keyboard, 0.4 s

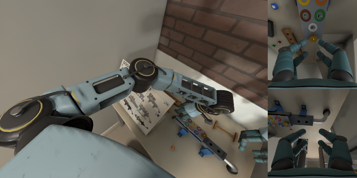R 456 445 34, -25 94 -23, 69 0 -72, 33, tips 19 -24 131, 19 25 131, -19 24 131, -19 -24 131. L 268 510 228, -21 94 27, -79 0 -61, 29, tips 19 23 131, 19 -23 131, -19 -20 130, -19 21 131. Base. Camera 1497, 0 80 60, 100 0 0

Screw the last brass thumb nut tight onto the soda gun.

L> a3 s13 q48 thumb -1 -1 0 middle 0 -1 1
